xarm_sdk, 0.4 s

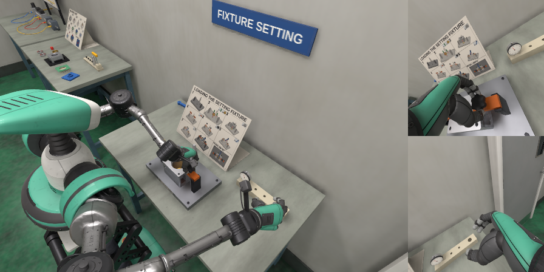R 437 -526 288, 59 49 -64, 64 -77 1, 44, tips 15 17 124, 24 76 125, 7 77 125, -10 40 66, -21 39 59. L 413 -166 154, 0 0 -100, -97 -25 0, 31, tips 15 -24 124, 25 -70 126, 6 -70 125, -9 -40 59, -21 -40 53. Base. Camera 8 -691 963, 50 53 -68, 73 -68 0
right.set_servo_cartesian([436.8, -526.0, 287.8, 179.2, -49.9, 40.7])
right.set_gripper_position(394)
right.move_thumb(15.0, 17.0, 124.4)
right.move_index(23.5, 76.3, 124.9)
right.move_middle(6.5, 76.6, 125.2)
right.move_ring(-9.8, 40.2, 65.7)
right.move_little(-21.5, 39.2, 59.4)
left.set_servo_cartesian([412.7, -165.8, 153.8, -179.7, 0.0, -75.6])
left.set_gripper_position(274)
left.move_thumb(15.0, -23.7, 124.2)
left.move_index(24.5, -69.7, 125.7)
left.move_middle(6.4, -69.6, 125.3)
left.move_ring(-9.4, -39.9, 58.6)
left.move_little(-21.1, -39.6, 53.5)
base.move(0.0, 0.0, 0.0)

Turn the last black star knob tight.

right.set_servo_cartesian([436.4, -526.1, 287.9, 179.2, -50.0, 40.7])
right.set_gripper_position(395)
right.move_thumb(15.1, 16.8, 124.4)
right.move_index(23.5, 76.7, 125.4)
right.move_middle(6.5, 76.3, 125.3)
right.move_ring(-9.8, 39.8, 65.5)
right.move_little(-21.1, 39.2, 59.4)
left.set_servo_cartesian([412.9, -166.7, 153.3, -179.8, 0.1, -107.2])
left.set_gripper_position(142)
left.move_thumb(16.8, -40.4, 120.2)
left.move_index(22.9, -59.6, 123.7)
left.move_middle(6.2, -61.7, 122.4)
left.move_ring(-9.9, -41.3, 57.1)
left.move_little(-21.0, -40.6, 52.2)
base.move(0.1, 0.0, 0.0)
